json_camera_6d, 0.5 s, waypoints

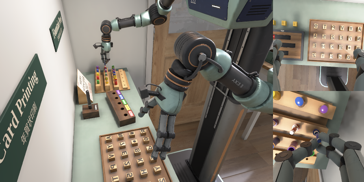R -213 -206 1222, -13 78 62, -49 -59 64, 0, tips 0 -7 144, 12 8 146, -12 2 144. L 36 107 477, -36 82 44, -26 -54 80, 126, tips 0 75 145, 12 -74 147, -12 -74 147. Base. Camera 625, 0 -83 -56
{"right": {"position": [-0.213, -0.206, 1.222], "rotation": [-0.860, 0.225, -0.458, -0.495, -0.587, 0.641], "gripper": 0.000, "thumb": [0.000, -0.007, 0.144], "index": [0.012, 0.008, 0.146], "middle": [-0.012, 0.002, 0.144]}, "left": {"position": [0.036, 0.107, 0.477], "rotation": [-0.895, -0.170, -0.413, -0.264, -0.543, 0.797], "gripper": 0.126, "thumb": [0.000, 0.075, 0.145], "index": [0.012, -0.074, 0.147], "middle": [-0.012, -0.074, 0.147]}, "base": [0.000, 0.000, 0.000]}

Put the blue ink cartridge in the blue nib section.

{"right": {"position": [-0.213, -0.200, 1.226], "rotation": [-0.860, 0.224, -0.459, -0.495, -0.588, 0.640], "gripper": 0.001, "thumb": [0.000, 0.000, 0.141], "index": [0.012, -0.001, 0.142], "middle": [-0.012, 0.000, 0.143]}, "left": {"position": [0.036, 0.107, 0.476], "rotation": [-0.895, -0.170, -0.413, -0.264, -0.544, 0.796], "gripper": 0.126, "thumb": [0.000, 0.075, 0.145], "index": [0.012, -0.074, 0.147], "middle": [-0.012, -0.074, 0.147]}, "base": [0.000, 0.000, 0.000]}
